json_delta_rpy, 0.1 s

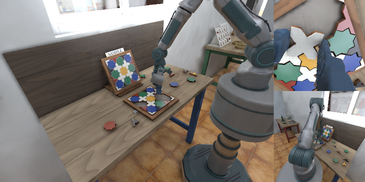R 315 406 73, -16 8 -98, -88 43 18, 49. Base. Camera -362 837 611, 77 -32 -55, -40 -91 -4

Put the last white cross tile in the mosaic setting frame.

{"arm": {"position": {"x": -6.9, "y": 2.9, "z": -3.9}, "rotation": {"roll": -0.1, "pitch": 0.2, "yaw": 0.2}, "grip": 0.44}}
